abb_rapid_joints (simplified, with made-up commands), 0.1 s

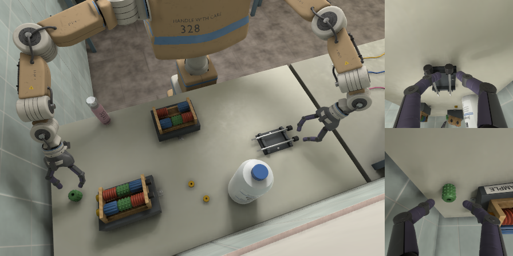R joints 101 76 -123 74 -36 1 15, 464 -647 75, 53 -13 -84, 25 97 0, 56, tips 0 -37 146, 0 36 147. L joints 93 17 -142 34 -31 62 -41, 548 274 62, 0 -42 -91, 100 0 0, 29, tips 0 23 146, 0 -23 146. Torso joints 537. Base. Camera 766 -277 882, -42 14 -90, 32 95 0
T_ROB_R: MoveAbsJ [101.5,76.5,-123.5,73.7,-36.1,0.6,15.3], v10, fine, tool0;
T_ROB_R: g_MoveTo 56.4;
T_ROB_R: Set_thumb [0.0,-36.9,145.8];
T_ROB_R: Set_index [0.0,36.1,146.8];
T_ROB_L: MoveAbsJ [92.5,17.3,-141.9,33.7,-31.2,61.7,-41.1], v10, fine, tool0;
T_ROB_L: g_MoveTo 29.0;
T_ROB_L: Set_thumb [0.0,22.9,145.9];
T_ROB_L: Set_index [0.0,-22.7,146.1];
Set_torso [536.9];
Set_base [0.0,0.0,0.0];

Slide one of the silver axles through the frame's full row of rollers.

T_ROB_R: g_MoveTo 56.8;
T_ROB_R: Set_thumb [0.0,-36.5,145.8];
T_ROB_R: Set_index [0.0,36.4,146.9];
T_ROB_L: MoveAbsJ [89.5,16.0,-141.8,30.9,-29.4,61.5,-40.2], v150, fine, tool0;
T_ROB_L: g_MoveTo 30.0;
T_ROB_L: Set_thumb [0.0,24.4,146.3];
T_ROB_L: Set_index [0.0,-23.6,146.5];
